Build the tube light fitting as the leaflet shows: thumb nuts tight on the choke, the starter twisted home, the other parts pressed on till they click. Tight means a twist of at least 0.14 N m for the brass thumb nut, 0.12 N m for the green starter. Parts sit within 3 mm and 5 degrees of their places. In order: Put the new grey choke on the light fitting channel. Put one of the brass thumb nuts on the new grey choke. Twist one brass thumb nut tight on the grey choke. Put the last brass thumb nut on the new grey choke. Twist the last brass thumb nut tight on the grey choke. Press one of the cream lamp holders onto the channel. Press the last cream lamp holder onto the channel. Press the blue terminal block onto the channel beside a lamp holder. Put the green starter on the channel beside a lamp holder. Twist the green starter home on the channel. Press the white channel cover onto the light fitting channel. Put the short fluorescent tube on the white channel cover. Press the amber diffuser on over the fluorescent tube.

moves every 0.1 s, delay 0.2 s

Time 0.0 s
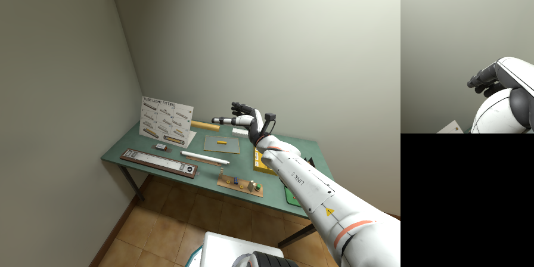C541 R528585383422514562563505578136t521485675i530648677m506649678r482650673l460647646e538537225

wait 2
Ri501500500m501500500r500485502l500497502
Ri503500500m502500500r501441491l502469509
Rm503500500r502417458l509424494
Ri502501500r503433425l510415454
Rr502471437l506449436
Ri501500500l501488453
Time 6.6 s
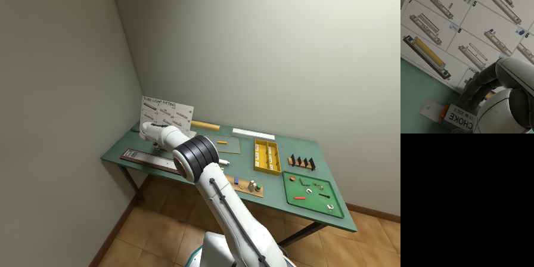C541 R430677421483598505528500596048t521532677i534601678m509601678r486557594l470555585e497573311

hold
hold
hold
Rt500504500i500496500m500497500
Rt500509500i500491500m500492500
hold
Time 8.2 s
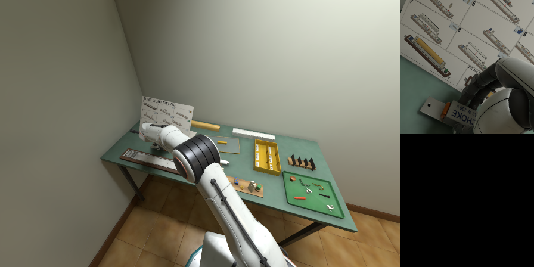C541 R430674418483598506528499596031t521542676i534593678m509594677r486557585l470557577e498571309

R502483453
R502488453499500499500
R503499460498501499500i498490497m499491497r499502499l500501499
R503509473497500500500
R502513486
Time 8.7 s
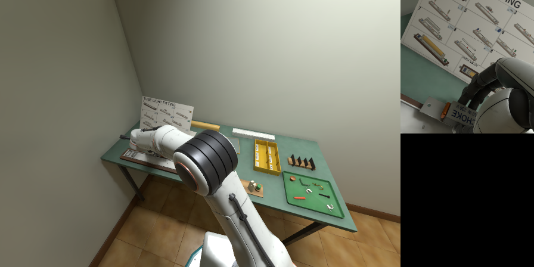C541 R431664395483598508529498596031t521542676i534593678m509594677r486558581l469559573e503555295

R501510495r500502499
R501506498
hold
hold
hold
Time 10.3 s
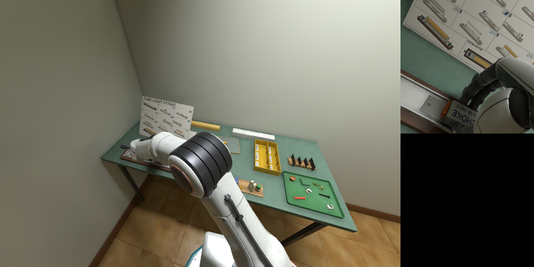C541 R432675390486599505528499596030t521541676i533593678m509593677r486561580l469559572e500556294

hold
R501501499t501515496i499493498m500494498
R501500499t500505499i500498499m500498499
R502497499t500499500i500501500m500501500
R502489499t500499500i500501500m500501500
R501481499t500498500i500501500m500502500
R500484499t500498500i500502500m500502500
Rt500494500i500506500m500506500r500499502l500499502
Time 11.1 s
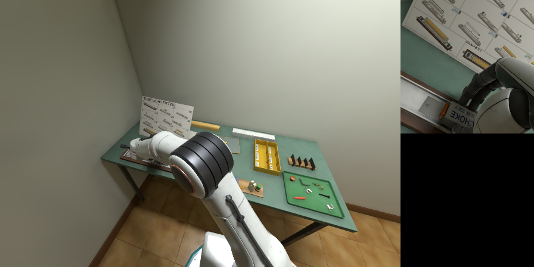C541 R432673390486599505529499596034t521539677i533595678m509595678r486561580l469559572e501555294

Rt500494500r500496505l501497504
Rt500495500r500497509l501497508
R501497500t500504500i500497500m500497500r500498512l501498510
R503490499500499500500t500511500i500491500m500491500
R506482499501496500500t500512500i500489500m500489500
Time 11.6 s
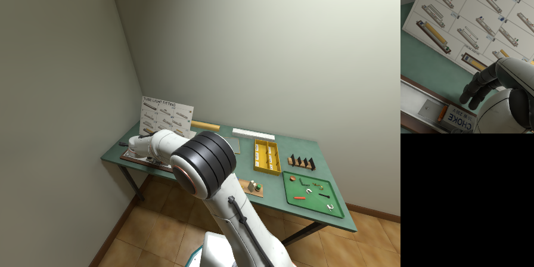C541 R432670390486599505529499596045t521533677i533600678m509600677r486557590l469556581e502554293

R512479498503490499500t500502500i500499500m500499500
R518480498505486498500t501509498i500496499m500497499r500500497l501500498
R521483497505484498500t500502500i500497500m500496500r499500500l501500500
R522485497505482497500t500506498i500495499m500495499r500500499l501500499
R523489497505483497500t499497501i500500501m500500501r500500501l500500501
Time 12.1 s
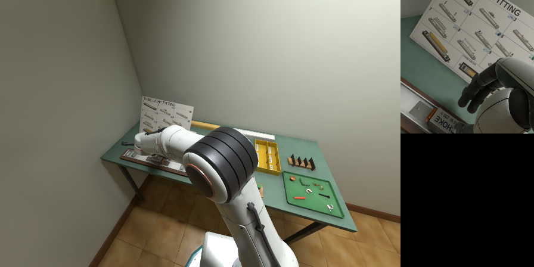C541 R437661390487599509512493599023t522546676i534591678m509591677r486557592l470556583e508548289

R524490496505483497500t499500500i500499500m500500501
R524491495504483497500t501508498i499496499m500496499r500501498l500500498
R524491494504483497500t500501500i500498500m500499500r500500501l501500500
R525493494504483497500t501507498i500496499m500496498r500500498l501500498
R525494494504483497500t499494502i501502501m500501501r500500502l500500502
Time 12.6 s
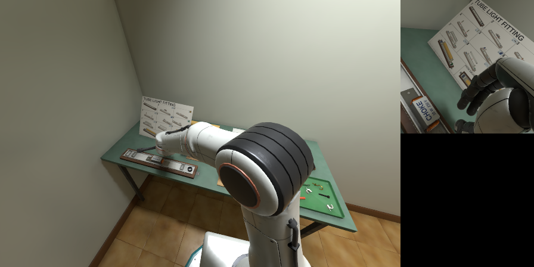C541 R450656388489599513478484596013t522551675i533586677m509586677r486557592l470556583e521540282

R526495494504483497500
R526495493504484497500i500503501m500502501
R526496492504483496500
R527498491504483496500
R528500490503483496500
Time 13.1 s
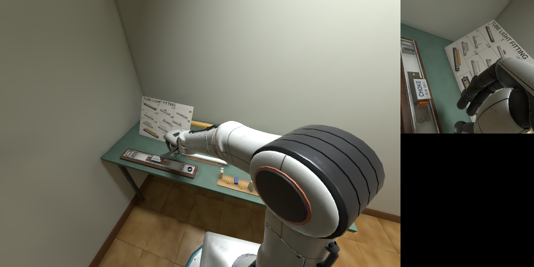C541 R463652385491598519447479582020t521546677i534587678m509587678r486557594l469556585e531536276

R527499490503484496500
R527500490503483496500
R527500490503483496500
R528500490503483495500
R529500489502483495500
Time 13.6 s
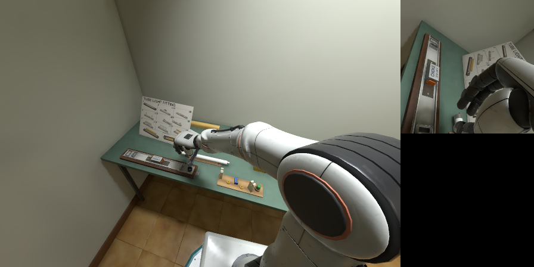C541 R478651380491597524421478558020t521546677i533587678m509587678r486557594l469556585e538534271

R529501489502483495500
R530501489502483494500
R530501489501483494500
R530500489500483494500
R530501489500483494500
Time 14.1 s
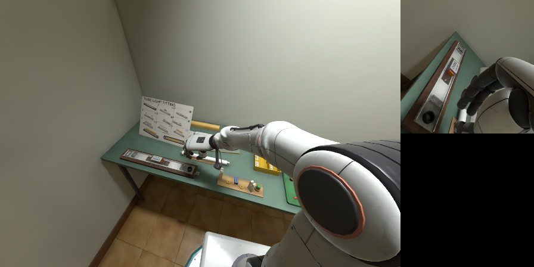C541 R493651374491596527405484527020t521546677i533588678m509587678r486557594l469556585e542534269

R530501488500483494500
R530501489499484494500
R531501488498483494500
R530501489498483494500
R531500488498483493500
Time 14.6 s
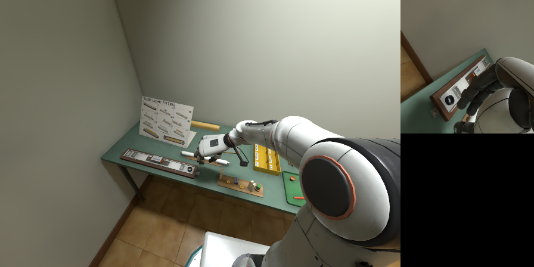C541 R511651367492596526401494491020t521546677i533588678m509587678r486557594l469556585e545534272

R531500488498483494500
R530501489497483494500
R531501489496483494500
R530501489496483494500
R530501489496483494500
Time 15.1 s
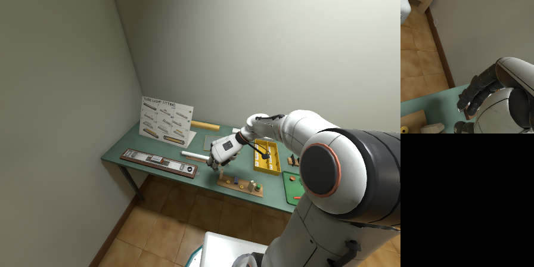C541 R526652360493597521408502461020t521546677i533588678m509587678r486557594l469556585e547535275

R530502489495483495500
R529502490495484495500
R529503491495484495500
R530504490494483495500
R529507491493483495500
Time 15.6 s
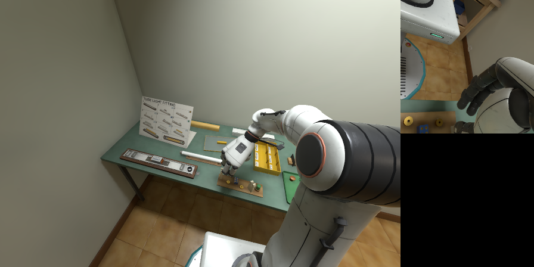C541 R543653353495599512426505433020t521546677i533588678m509587678r486557594l469556585e550537282

R525512493493485496500
R520516494494489497500
R511516496496494498500
R503513499499498498500
R500508500
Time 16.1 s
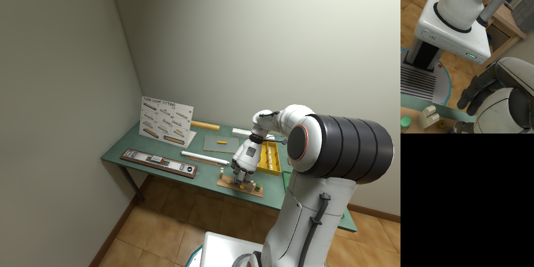C541 R557659348498600500447499415020t521546677i533588678m509587678r486557594l469556585e552542292

hold
R499499500
hold
hold
hold
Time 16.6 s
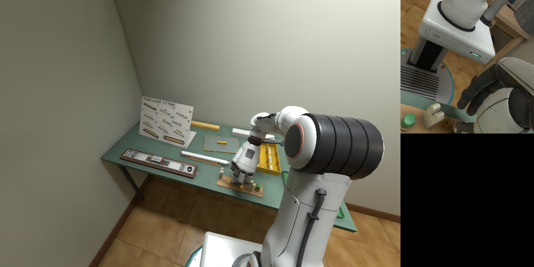C541 R557661348500600500447500415020t521546677i533588678m509587678r486557594l469556585e552542294

hold
R500500500
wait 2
R500499499
hold
R500508498
R500523496
R501533495500499500500
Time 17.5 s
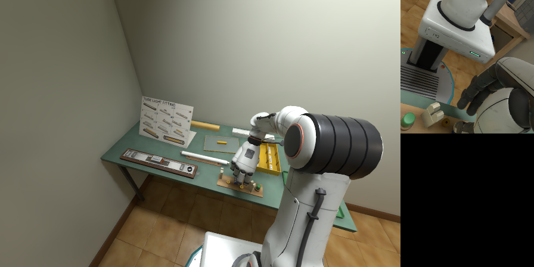C541 R557662348500600500447500415020t521546677i533588678m509587678r486557594l469556585e552543294

R501535496
R500530498
R500521499
R500510499
hold
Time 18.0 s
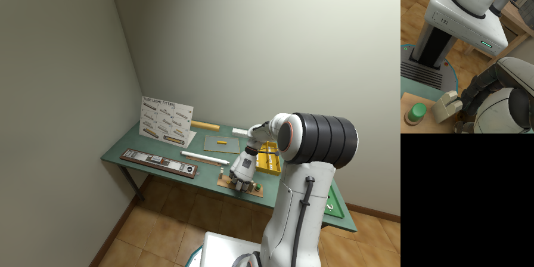C541 R557679347500600499448499415020t521546677i533588678m509587678r486557594l469556585e554547301

hold
R500500498t500503500i500497500m500498500
R500498498t500505500i500495500m500495500
Ri500498500
Rt500505500i500501500m500495500
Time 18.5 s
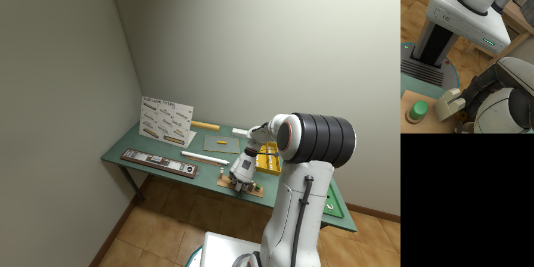C541 R557680347500600500448500415018t521547677i534586678m509586678r486557594l469556585e554548302

Rt500499500m500495500
Rt501500500i500499500m501500500
Rt500502499i500497499m500501499r500500498l501500498
Rm500501499r500500497
Rr500500497l500500498
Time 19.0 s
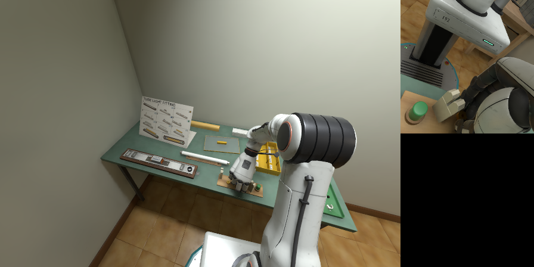C541 R557680347500600500448500415012t521550677i534585678m509582678r486557594l470556584e554548302

R500501499i500499500l500500498
R500502499t501501500
R500498499r500500499
R500494499
R500491499
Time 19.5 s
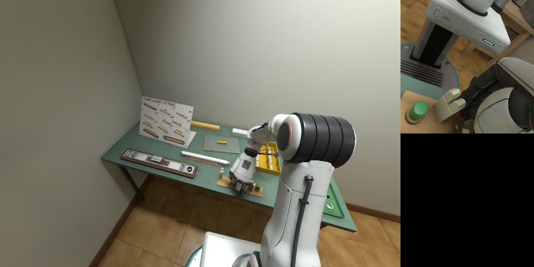C541 R557680347500600500448500415011t521551676i534584678m509582677r486557591l470556582e554548302

R501488499
R501486499
R500485500
R500477499
R500469498
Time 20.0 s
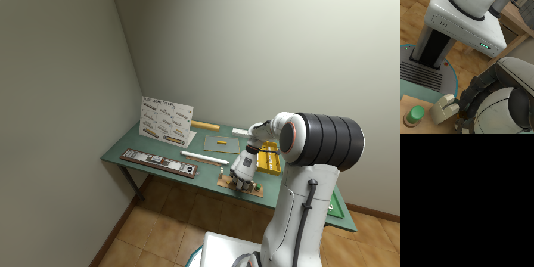C541 R557674347500600500448500415011t522551677i534584678m509582677r486557590l470556581e554546299

R497467491501500500500
R493472483502500500500
R494489473
R497505469499500501500
R500510474498500501500
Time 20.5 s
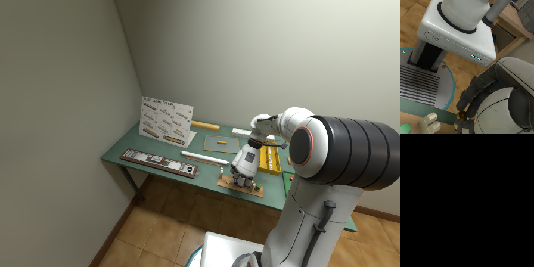C541 R555660342500600503448503415011t522551677i534584678m509582677r486557590l470556581e551540288

R500505483498500500500
R500502491498500500500
hold
hold
hold
